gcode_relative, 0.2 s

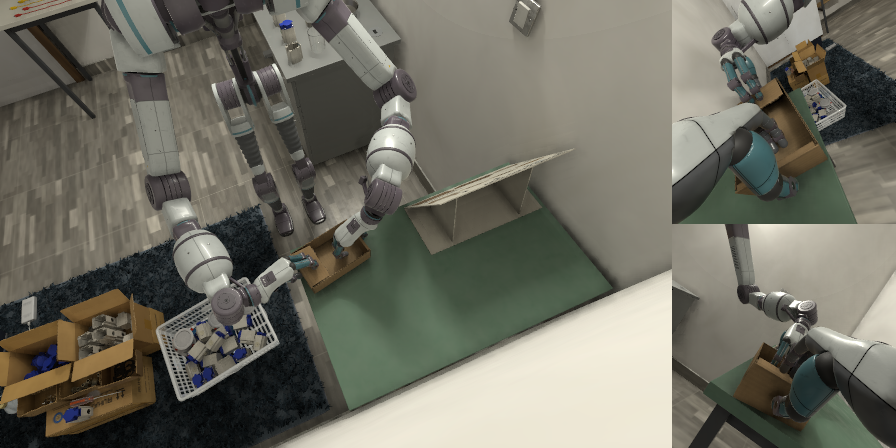R 680 -48 817, -11 60 -79, -14 78 61, 44, tips 22 28 153, 30 92 155, 5 93 154. L 644 132 786, -2 7 -100, -20 98 8, 55, tips 22 -20 153, 30 -96 155, 6 -96 155. Base. Camera 1081 0 1820, -45 9 -89, 36 93 -9

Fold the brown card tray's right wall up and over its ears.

T1 G91 G1 X2.9 Y1.2 Z-2.2 A-2.3 B-0.3 C0.0 S42.5
T1 M100 (thumb) 0.3 -1.2 -0.2
T1 M100 (index) 0.0 -2.6 -0.9
T1 M100 (middle) 0.8 -0.9 -0.5
T2 G91 G1 X0.0 Y0.0 Z0.0 A0.0 B0.0 C0.0 S58.5
T2 M100 (index) 1.0 0.3 -0.8
